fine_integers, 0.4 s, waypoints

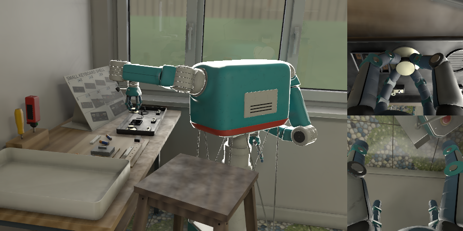R 152 -253 553, -2 2 -100, 99 13 -2, 126, tips 0 -73 123, 72 0 123, 0 72 123, -72 0 123. L 552 275 794, -1 -1 -100, 99 11 -1, 24, tips 0 18 123, 18 0 122, 0 -19 123, -20 0 123. Base. Camera -1072 1027 1291, 81 -51 -29, -52 -85 3
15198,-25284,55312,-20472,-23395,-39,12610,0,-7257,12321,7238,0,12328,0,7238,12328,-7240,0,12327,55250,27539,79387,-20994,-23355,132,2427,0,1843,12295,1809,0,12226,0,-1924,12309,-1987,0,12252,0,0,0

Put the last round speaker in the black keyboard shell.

15170,-25286,55311,-20464,-23386,-31,12610,0,-7253,12323,7235,0,12329,0,7235,12329,-7235,0,12329,61411,19912,79212,-20888,-23442,3,933,0,143,11395,-691,200,10725,-100,676,10809,913,200,10452,3,0,2
